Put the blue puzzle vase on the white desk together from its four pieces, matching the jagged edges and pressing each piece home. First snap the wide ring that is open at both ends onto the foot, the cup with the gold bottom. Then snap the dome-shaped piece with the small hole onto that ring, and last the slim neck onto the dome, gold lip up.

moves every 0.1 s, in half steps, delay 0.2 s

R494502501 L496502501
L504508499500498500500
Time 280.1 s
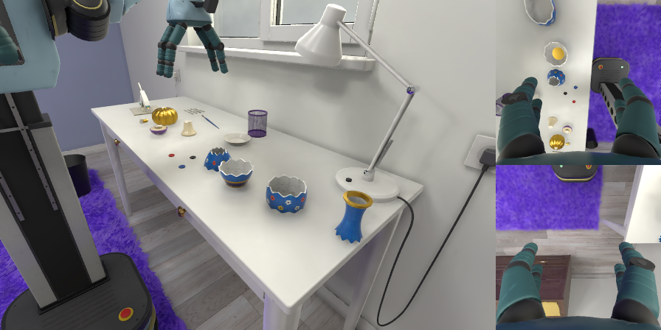C527 R444501288500600500577500563112t519434631i519566631m481566631r481434631e371465306 L472514391500600500423500436112t519566631i519434631m481434631r481566631e444456463

L516522496500496500500
L535542491500490498500
L553560485498486496500
L566574482498482496500
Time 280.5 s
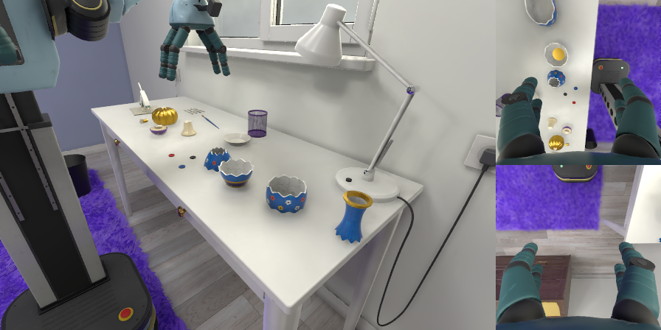C527 R444501288500600500577500564112t519434631i519566631m481566631r481434631e371465306 L475518391500600500425500434112t519566631i519434631m481434631r481566631e446457461

L572582481498482496500
L576586480498480496500
L576586480497480494500
L576586480497480494500
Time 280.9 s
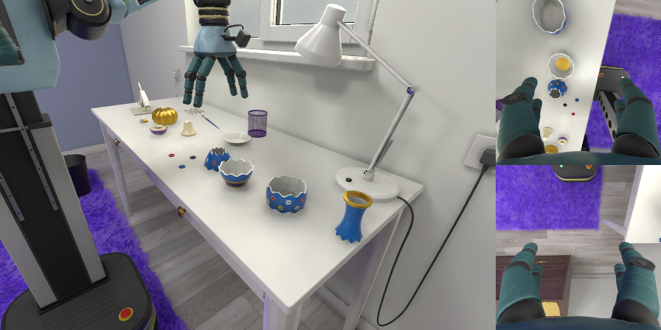C527 R444501288500600500577500564112t519434631i519566631m481566631r481434631e371465306 L488532387501600499432500426112t519566631i519434631m481434631r481566631e456464456

L574584479497482494500e547580470
L574582482497480494500e540558463
L575582484497480494500e535508443
L574582482497480494500e533478427
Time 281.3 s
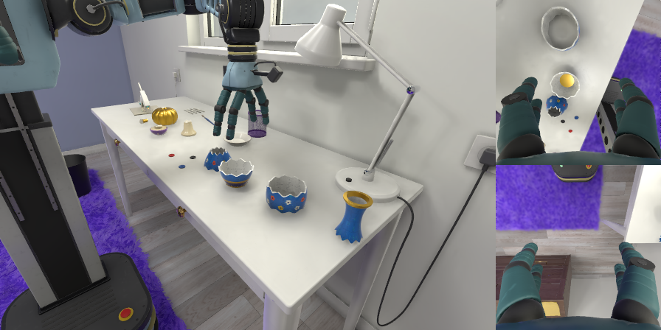C527 R444501288500600500577500564112t519434631i519566631m481566631r481434631e371465306 L502547383502600498442500419112t519566631i519434631m481434631r481566631e465477450

L576584478497480494500e535478411
L576582476497482494500e533498409
L572576479497482494500
L558564481495486495500
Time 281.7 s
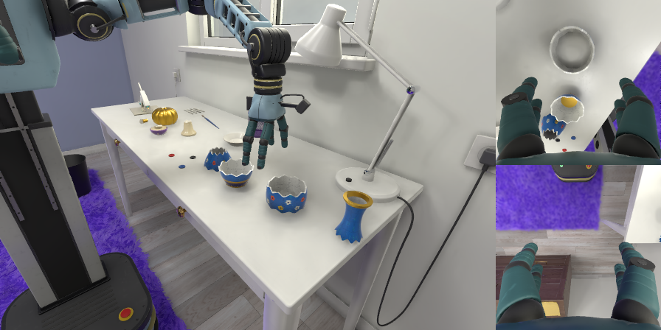C527 R444501288500600500577500564112t519434631i519566631m481566631r481434631e371465306 L516562380503600499453501412112t519566631i519434631m481434631r481566631e471474435

L543548487497490494500
L525530491497494494500
hold
hold
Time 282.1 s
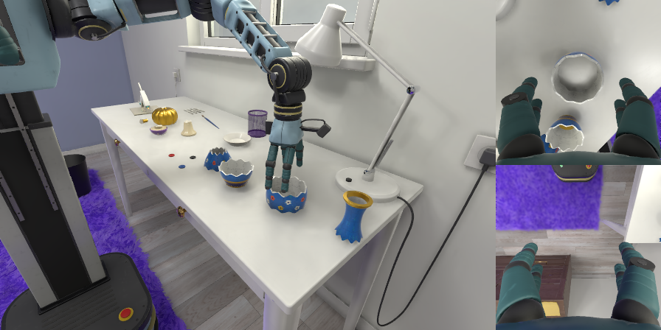C527 R444501288500600500577500564112t519434631i519566631m481566631r481434631e371465306 L525572378505600498459500409112t519566631i519434631m481434631r481566631e475478424

hold
L498500500
hold
L498506500e500494488
L498514500e502498484
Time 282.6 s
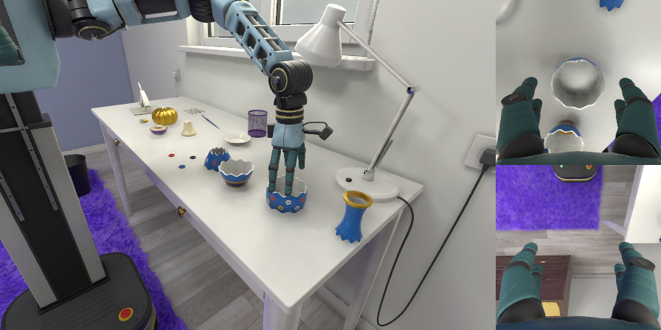C527 R444501288500600500577500564112t519434631i519566631m481566631r481434631e371465306 L526572377506600497460500409112t519566631i519434631m481434631r481566631e475478424

L500526500e503502475
L500540500e504508467
L500546498e501502458
L498538498e502500453
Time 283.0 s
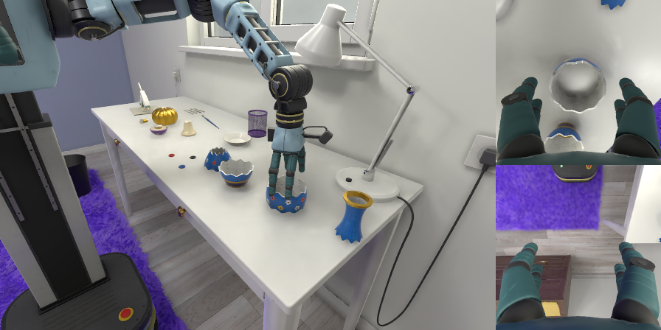C527 R444501288500600500577500564112t519434631i519566631m481566631r481434631e371465306 L526576377506600497460500409112t519566631i519434631m481434631r481566631e475478420

L500522500500498498500e499492460
Le499492476
hold
hold
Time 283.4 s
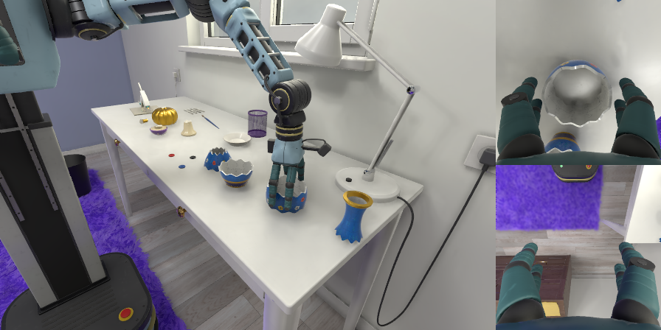C527 R444501288500600500577500564112t519434631i519566631m481566631r481434631e371465306 L527582377507600497460500408112t519566631i519434631m481434631r481566631e475478413

hold
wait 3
L494500501
hold
hold
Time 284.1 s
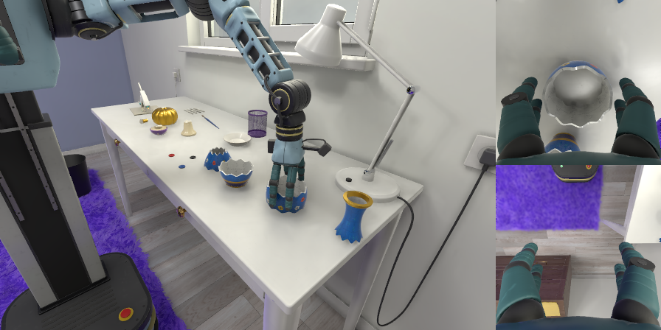C527 R444501288500600500577500564112t519434631i519566631m481566631r481434631e371465306 L527582377507600497460500408112t519566631i519434631m481434631r481566631e475477413

hold
Lt500495500i500505500m500505500r500495500
Lt500488500i500512500m500512500r500488500
Lt500488500i500512500m500512500r500488500
Lt500490500i500511500m500511500r500489500
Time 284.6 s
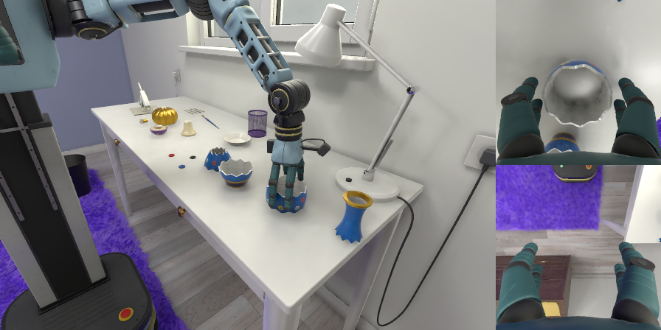C527 R444501288500600500577500564112t519434631i519566631m481566631r481434631e371465306 L526582377507600497460500408106t519561631i519438631m481438631r481562631e475477413

Lt500497501i500505501m500505501r500495501
Lt500494501i500510502m500511502r500489502
Lt500490501i500516502m500518502r500482502
Lt500489500i500516501
L496500501
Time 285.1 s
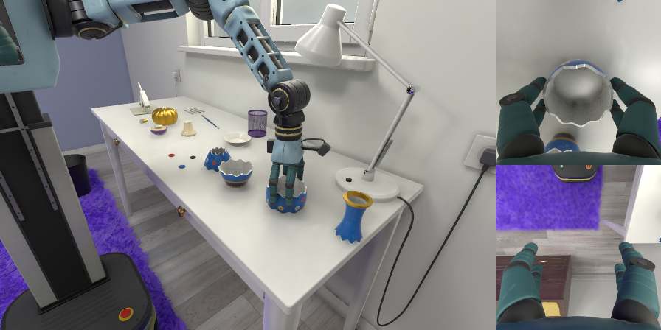C527 R444501288500600500577500564112t519434631i519566631m481566631r481434631e371465306 L526582377507600497460500408086t519551632i519449632m481447632r481553632e475477413

L496486501t500491501m500518501r500483501
L496466501
L491438505498494500500
L481418512500486500500m500517501
L461414525500480500500
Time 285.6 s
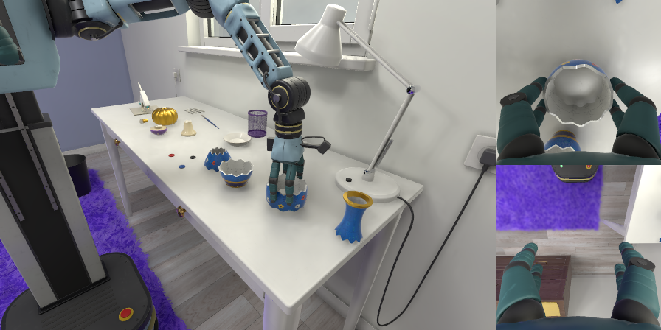C527 R444501288500600500577500564112t519434631i519566631m481566631r481434631e371465306 L526578377507600497461500408086t519551632i519449632m481447632r481553632e474473415

L443424540500476502500e466418547
L424444554500474502500
L413464563502474502500
L408482566502474502500
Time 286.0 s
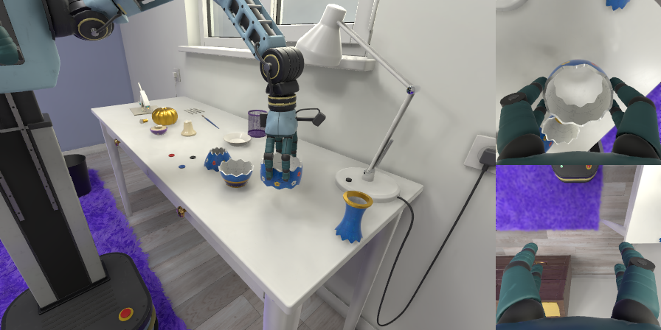C527 R444501288500600500577500564112t519434631i519566631m481566631r481434631e371465306 L519563382508600497472499404086t519551632i519449632m481447632r481553632e469459424

L406492568502474502500
L411504564502476502500e460460537
L420514556502480502500e469480542
L443524540
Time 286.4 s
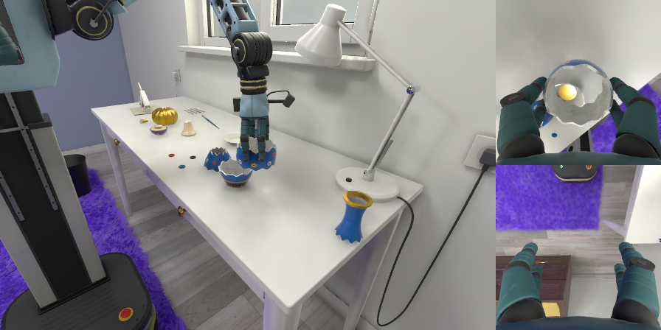C527 R444501288499600500577500564112t519434631i519566631m481566631r481434631e371465306 L503560394508600498488499401086t519551632i519449632m481447632r481553632e460448431

L467528522
L485522508500498502500
hold
hold
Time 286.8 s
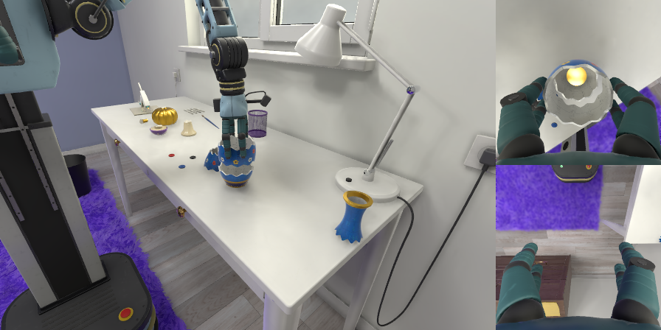C527 R444501288500600500577500564112t519434631i519566631m481566631r481434631e372465307 L494564401508600499495500400086t519551632i519449632m481447632r481553632e459448433

hold
L499510504502502500500
L501520506t500484501i500526500m500528500r500472500
L501526504t500477499i500535497m500537497r500463497
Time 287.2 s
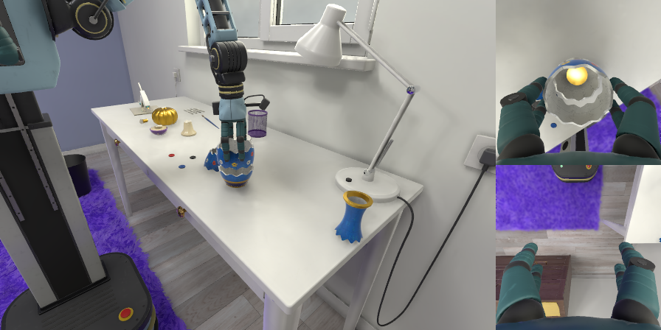C527 R444501288500600500577500564112t519434631i519566631m481566631r481434631e371465306 L494565401507600499495500400086t519551632i519449632m481447632r481553632e460448433

L498524502502500500500i500536497m500538497r500462497
L498520500m500538497
L498518500t499478500m500539497
L496516501
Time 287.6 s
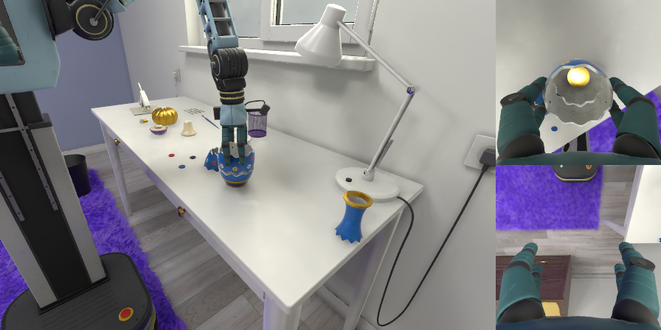C527 R444501288500600500577500564112t519434631i519566631m481566631r481434631e371465306 L494569401507600501494501400084t519550631i519449632m481448632r481552632e462451431

L496518501
L496522501
L498524500
hold
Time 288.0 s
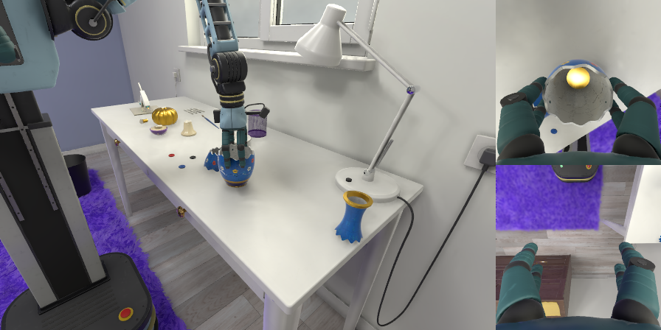C527 R443501288500600500577500564112t519434631i519566631m481566631r481434631e372465307 L494570401507600501494501400084t519550631i519449632m481448632r481551632e463452431

hold
hold
L498514502
R500502502 L498508502
L498498502
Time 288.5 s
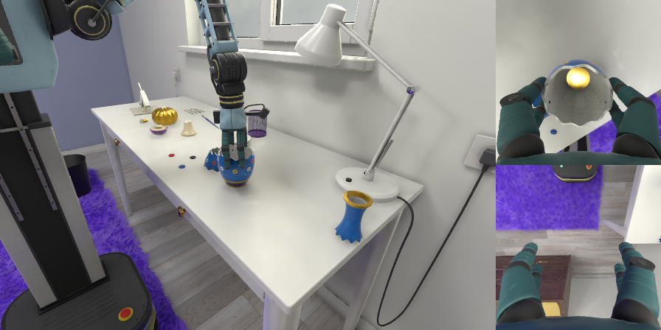C527 R443501288500600500577500564112t519434631i519566631m481566631r481434631e372466307 L494570401507600501494501400085t519549631i519449632m481447632r481551632e463452431

L498490500
L496486501
L494484501
R490500501
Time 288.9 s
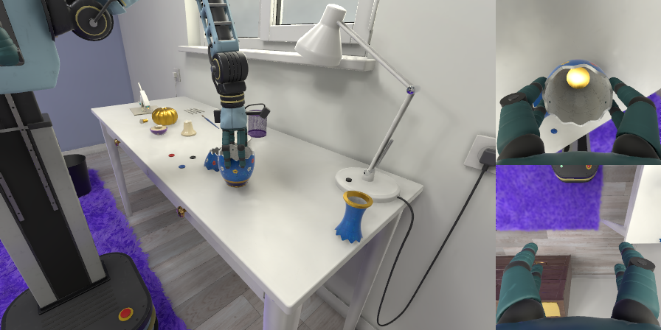C527 R444501288499600500577500563112t519434631i519566631m481566631r481434631e372465307 L495569401507600501494501400084t519549631i519449632m481447632r481551632e462451432

hold
hold
hold
hold
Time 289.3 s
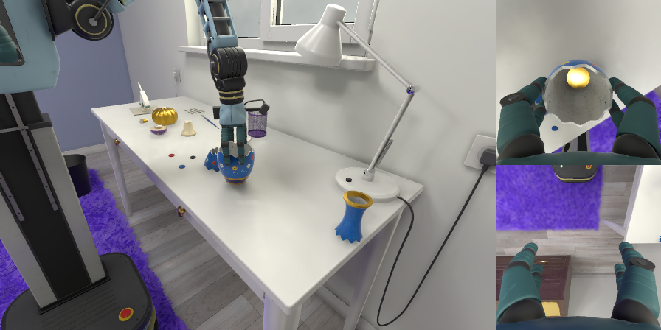C527 R444501288500600500577500564112t519434631i519566631m481566631r481434631e372465307 L494568401507600501494501400084t519549631i519449632m481447632r481551632e461450432

hold
L498506500
L498512500498500500500
L498514500
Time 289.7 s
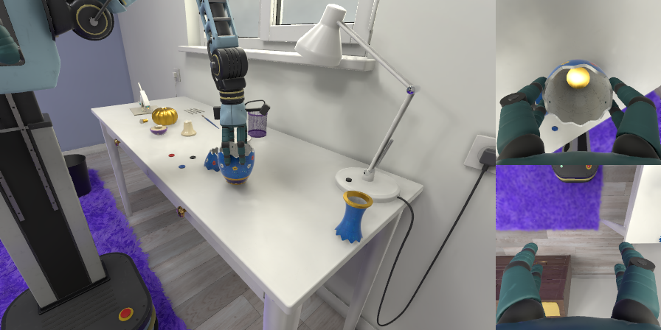C527 R444501288500600500577500564112t519434631i519566631m481566631r481434631e371465306 L494568401507600501494501400084t519549631i519449632m481447632r481551632e461450432

L498512500
hold
hold
hold
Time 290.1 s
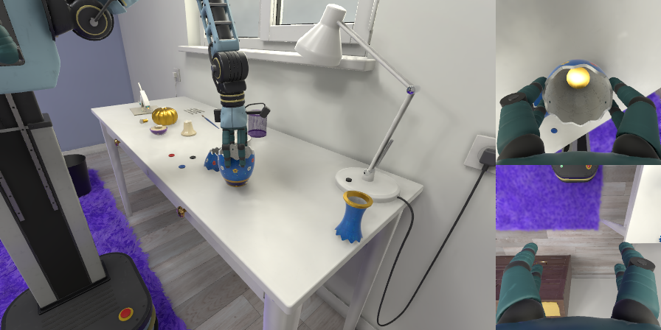C527 R444501288500600500577500564112t519434631i519566631m481566631r481434631e371465306 L495570401507600500494500400084t519549631i519449632m481447632r481551632e462452432

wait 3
Lt500489501i500519501m500520501r500481501
Lt499500500i500501500m500499500r500501500
Lt500502500i500498500m500498500r500502500
Lt500504500i500496500m500496500r500504500
Lt500512500i500490500m500490500r500510500
Lt500513500i500488500m500489500r500511500
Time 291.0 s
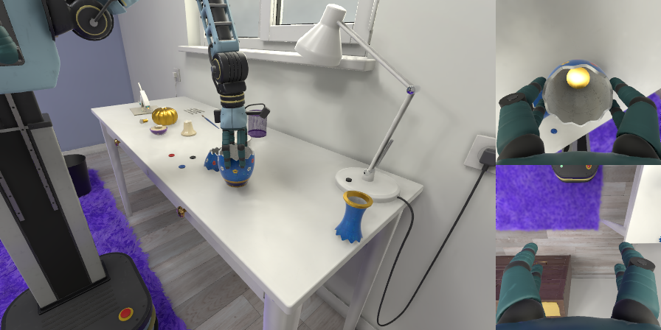C527 R444501288500600500577500564112t519434631i519566631m481566631r481434631e371465306 L494570401507600500494500400090t519552631i519446632m481444632r481554632e462452432

Lt500508499i500493499m500495499r500507499
L498502500r500502499
L498494500
L496478501
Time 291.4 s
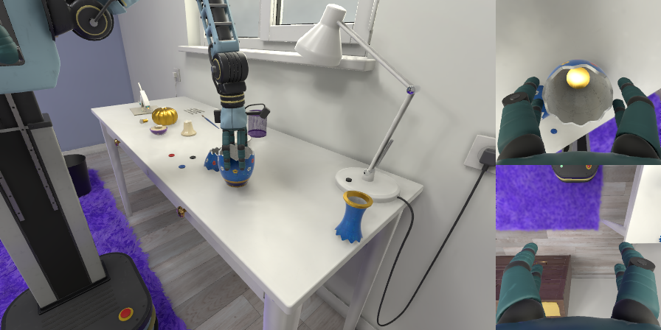C527 R444501288500600500577500564112t519434631i519566631m481566631r481434631e371465306 L494570401507600500495500400111t519564631i519437632m481437631r481563631e462452432

L493454507
L486430518500502500500
L477426537500508500500e437458558
L461438559500514500500e427468576
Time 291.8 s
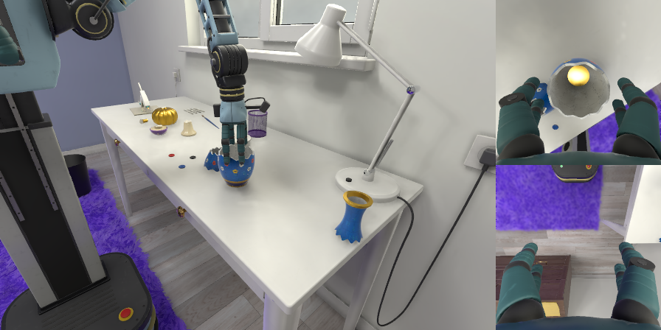C527 R444501288500600500577500564112t519434631i519566631m481566631r481434631e371465306 L494563403507600500494500400110t519563631i519437631m481437631r481563631e458447436

L452462579500518500500e424482586
L445486590502520502500e427492578
L445514590502520502500e440506568
L448542581502520502500e466512547
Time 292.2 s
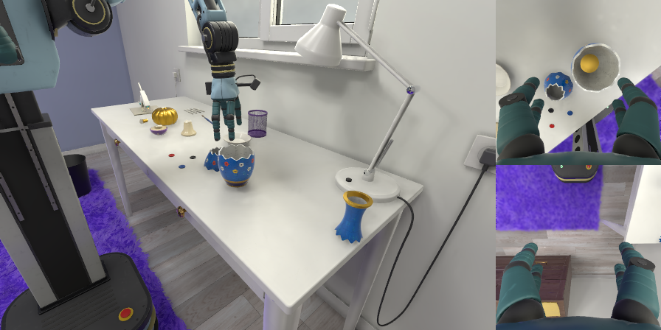C527 R444501288500600500577500564112t519434631i519566631m481566631r481434631e371465306 L486554415508600498484500401110t519563631i519437631m481437631r481563631e444443449

L460564564502520502500
L473580542502520500500
L485576522502516500500
L491558509500510500500
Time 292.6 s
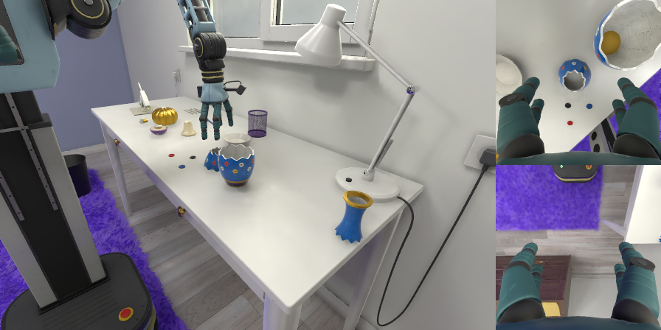C527 R444501288500600500577500564112t519434631i519566631m481566631r481434631e371465306 L479564427507600498472500404110t519563631i519437631m481437631r481563631e443446455

L494536503500506500500
hold
hold
hold
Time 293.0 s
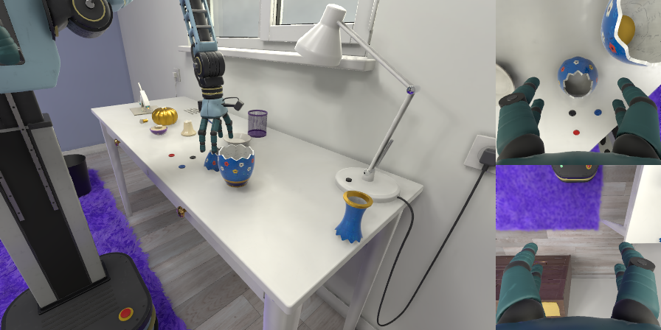C527 R444501288500600500577500564112t519434631i519566631m481566631r481434631e371465306 L478572429506600498467500406110t519563631i519437631m481437631r481563631e448450454

hold
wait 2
L496512499t500499500i500501500m500501500r500499500
L496524499
L498542498
